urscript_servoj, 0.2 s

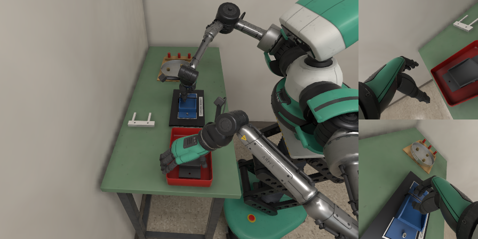R joints 121 26 -118 100 90 -103 153, 488 -159 65, -1 -1 -100, 7 -100 1, 21, tips 15 29 125, 24 65 125, 7 64 126, -10 40 66, -22 40 59. L joints 95 83 -69 129 73 -77 46, 464 279 169, 0 0 -100, -100 1 0, 96, tips 15 10 124, 21 -102 125, 4 -104 125, -12 -104 121, -28 -102 104. Torso joints 212. Base. Camera 448 622 695, 6 -70 -71, -100 -7 -2
servoj([2.1094, 0.4598, -2.0567, 1.7502, 1.5762, -1.8057, 2.6718]) # right
rq_move(200) # right
set_thumb([0.015, 0.029, 0.125]) # right
set_index([0.024, 0.065, 0.125]) # right
set_middle([0.007, 0.064, 0.126]) # right
set_ring([-0.010, 0.040, 0.066]) # right
set_little([-0.022, 0.040, 0.059]) # right
servoj([1.6659, 1.4465, -1.2113, 2.2507, 1.2810, -1.3491, 0.8080]) # left
rq_move(0) # left
set_thumb([0.015, 0.010, 0.124]) # left
set_index([0.021, -0.102, 0.125]) # left
set_middle([0.004, -0.104, 0.125]) # left
set_ring([-0.012, -0.104, 0.121]) # left
set_little([-0.028, -0.102, 0.104]) # left
set_torso([0.212])
set_base([0.000, 0.000, 0.0000])

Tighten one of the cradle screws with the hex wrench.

servoj([2.1260, 0.4781, -2.0415, 1.7653, 1.5861, -1.8135, 2.7208]) # right
set_middle([0.007, 0.065, 0.126]) # right
set_little([-0.021, 0.039, 0.060]) # right
set_thumb([0.015, 0.011, 0.124]) # left
set_index([0.021, -0.103, 0.126]) # left
set_middle([0.004, -0.103, 0.126]) # left
set_little([-0.028, -0.103, 0.103]) # left
set_base([0.000, 0.000, 0.0001])
